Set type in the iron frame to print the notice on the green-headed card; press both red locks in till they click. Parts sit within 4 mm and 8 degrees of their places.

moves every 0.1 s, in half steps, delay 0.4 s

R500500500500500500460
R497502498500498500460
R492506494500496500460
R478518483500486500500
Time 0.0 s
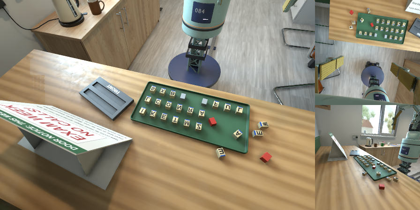C556 R568564384500600500406500533176e569393464

R460534470500474500460
R440550454500462500460
R426560442500452500460
R416566438499448502460
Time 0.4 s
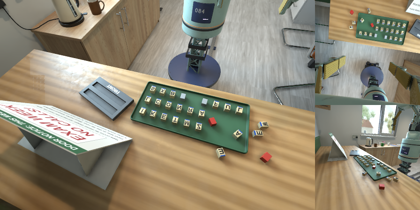C556 R567565383500600500405500531159e568393464

R413570436496446502460
R413568436496446502460
R414568434496446502464
R414570434495446504500
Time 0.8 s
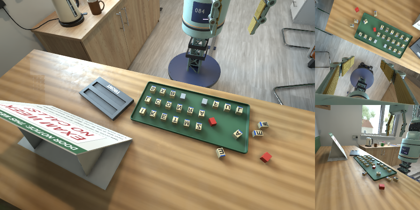C556 R553576373501600502400501500101e562400450

R413570436495446504500
R413568436495446504500
R414568434495446504500
R416568435495446504500
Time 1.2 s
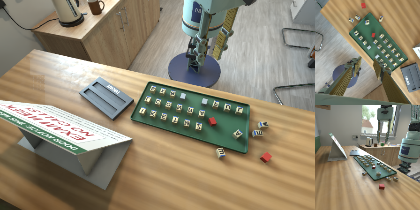C556 R535591359502600502408503460045e550414432

R415570437493446503500
R421570441493452503500
R435568450495460504500
R456560465494472505500
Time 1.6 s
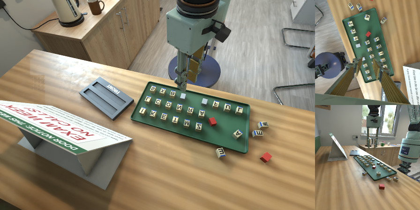C556 R517606345502600503432503427044e538429417

R475552480494484505500
R488534492
R498520496495498504500
hold
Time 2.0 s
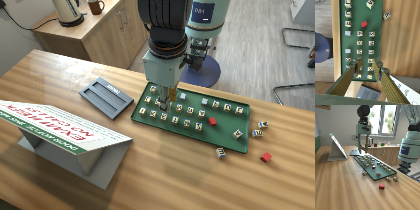C556 R502621333502600503460503408044e526446406

hold
hold
R500500500
R500504500
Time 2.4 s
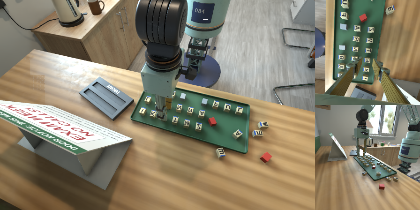C556 R499628331500600501465501406044e524453402

R502506501500498500500
R503510499500496500500
R503516499500494500500
R502522501
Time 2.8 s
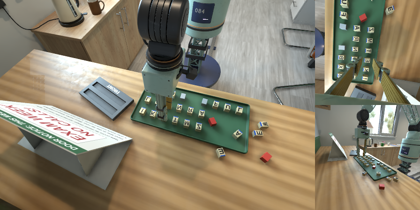C556 R499628331500600500465500406044e524452402

R500524500
R500526500
R500528500
R500524500
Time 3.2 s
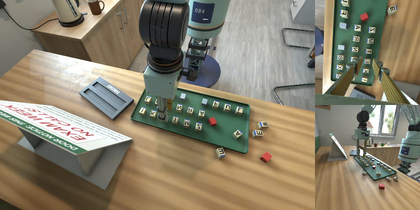C556 R500631331500600500468500405044e524453401

R500516500
hold
hold
R500500500500500500473
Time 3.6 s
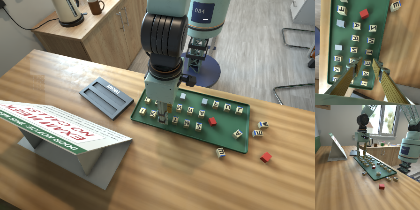C556 R500636331500600500468500405044e524457399

hold
hold
hold
hold
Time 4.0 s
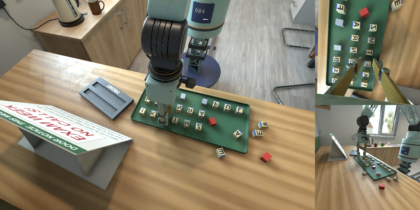C556 R500638331500600500468500405044e523459398

hold
hold
hold
R500492500
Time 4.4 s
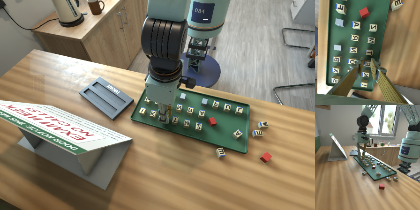C556 R500638331500600500468500405027e523459398

R500482500
R500470500
R496462502
R480458508501502498500
R462460517501504498500
R433470527501508498500
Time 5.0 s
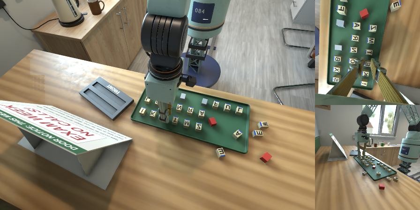C556 R500635331500600500468500405027e523457399

R409480537500510500500
R391490546500512500500
R383498551500514500500
R381500550502514501500
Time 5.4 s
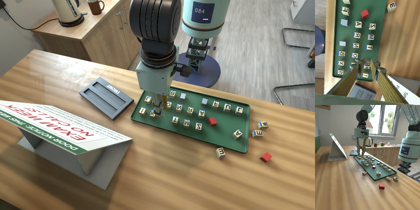C556 R494627334500600500466500406027e522452403

R381500550501512503500
R381500550502512504500
R381500550502514504500
R382502548501514503500
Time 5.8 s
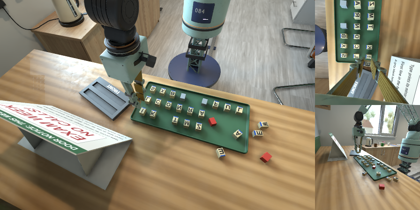C556 R470625344502600499457500410027e508450411

R383504551501514503500
R381506550499514504500
R386508546499512504500
R404510541501510503500
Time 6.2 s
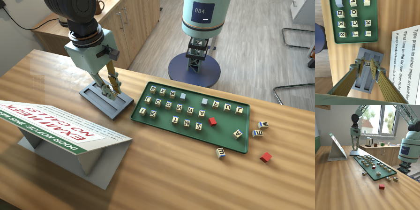C556 R445625354502600500448501414027e492453418

R425512531502508504500
R454510517501506506500
R480510508
R493510503
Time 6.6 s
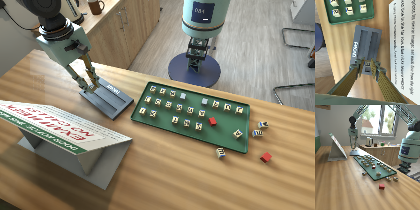C556 R420626364502600500440501420027e477458426

R500508500
R501504498
R501502498
R500502500
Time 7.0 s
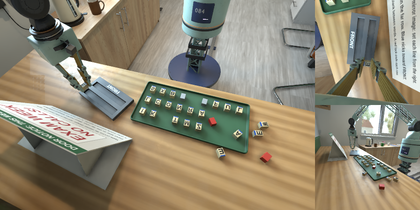C556 R411628368500600500438500422027e470462429

hold
hold
hold
R500506500
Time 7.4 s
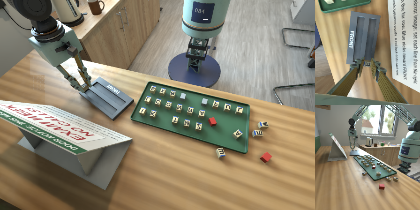C556 R411629368500600500438500422027e470463428

R499512502
R499518502500502500500
R500520500
R500520500
R500518500
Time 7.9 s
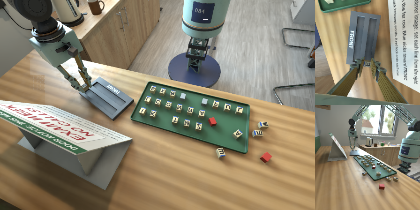C556 R411630368500600500438500422027e470463428

R499514502
R499510502
R496506502
R495502504
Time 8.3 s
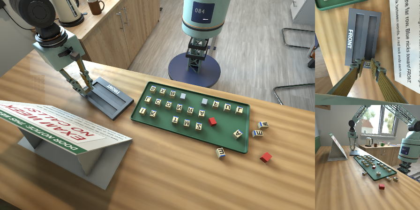C556 R411634368500600500437500422027e469466427

hold
hold
R499502502500498500511
hold
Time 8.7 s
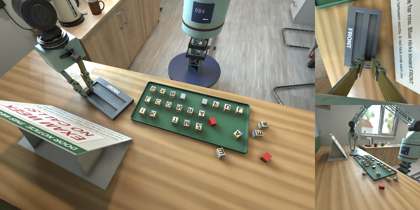C556 R410636368500600500437500422027e468467427

hold
R497500501502500501500
hold
hold
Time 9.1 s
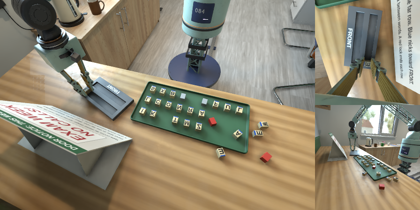C556 R410636368501600499437500422027e468467427

hold
R499500502
hold
hold
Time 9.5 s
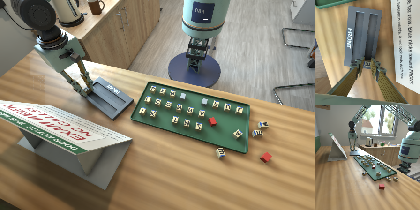C556 R410636368501600500437500422028e468468427

R501496498
R504488498
R507478497
R513470499
R531468497500498500500
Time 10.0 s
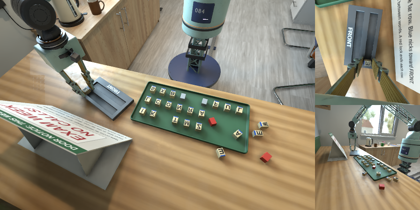C556 R410636369500600500437500422038e467468427

R558466496500494500500
R588474495500490500506
R611484494501488498500
R624494493501488498500
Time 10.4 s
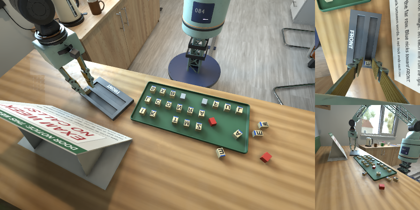C556 R412631368500600500437500422038e469464428

R627498492501488498500
R628500493502488497500
R628500493502488497500
R628500493502488497500
